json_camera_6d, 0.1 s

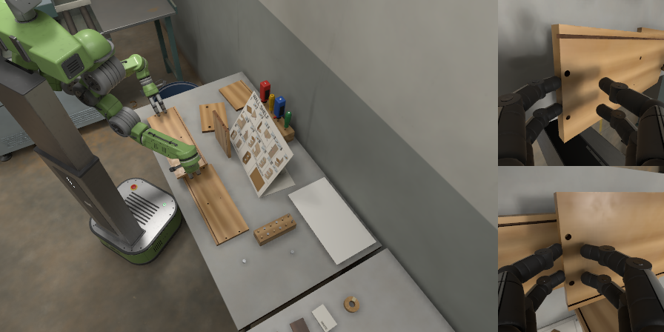R -274 3 1574, -14 17 98, -46 -88 9, 18, tips 18 -27 147, 18 7 142, -18 7 142, -18 -27 146. L -452 -279 1730, 34 86 39, 35 27 -90, 42, tips 18 28 147, 18 -31 147, -18 -31 147, -18 28 147. Base. Camera 1389, 0 -57 -82
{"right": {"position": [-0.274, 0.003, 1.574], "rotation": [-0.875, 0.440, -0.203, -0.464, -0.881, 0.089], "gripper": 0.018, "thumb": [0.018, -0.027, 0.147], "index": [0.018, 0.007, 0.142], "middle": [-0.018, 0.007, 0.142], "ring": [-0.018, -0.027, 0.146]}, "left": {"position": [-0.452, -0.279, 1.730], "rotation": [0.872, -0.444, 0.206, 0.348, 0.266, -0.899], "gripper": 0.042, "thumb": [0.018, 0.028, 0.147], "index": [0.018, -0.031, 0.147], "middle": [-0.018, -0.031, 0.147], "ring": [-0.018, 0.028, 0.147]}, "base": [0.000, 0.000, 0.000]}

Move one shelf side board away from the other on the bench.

{"right": {"position": [-0.280, -0.001, 1.580], "rotation": [-0.875, 0.441, -0.200, -0.461, -0.885, 0.069], "gripper": 0.019, "thumb": [0.018, -0.020, 0.146], "index": [0.018, 0.016, 0.146], "middle": [-0.018, 0.017, 0.146], "ring": [-0.018, -0.019, 0.145]}, "left": {"position": [-0.449, -0.273, 1.725], "rotation": [0.872, -0.444, 0.206, 0.338, 0.242, -0.910], "gripper": 0.026, "thumb": [0.018, 0.028, 0.147], "index": [0.018, -0.010, 0.142], "middle": [-0.018, -0.010, 0.142], "ring": [-0.018, 0.028, 0.147]}, "base": [0.003, 0.025, 0.094]}
